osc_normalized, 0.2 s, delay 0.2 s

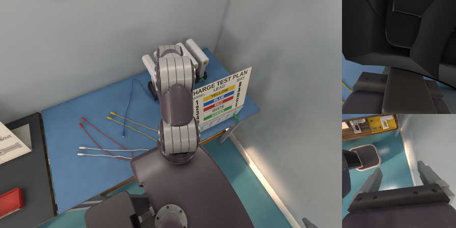R 302 -166 452, 32 29 -90, 95 -11 30, 94. L 183 598 55, -1 42 -91, 100 0 -1, 21. Base. Head 63 63. Camera -31 58 935, 21 40 -89, 89 -45 0

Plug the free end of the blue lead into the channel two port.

[0.000, 0.002, 0.000, 0.000, 0.000, 0.000, -1.00, 0.000, -0.011, 0.025, -0.019, 0.000, 0.001, 0.65, 0.000, 0.000, 0.000, 0.000, 0.000]
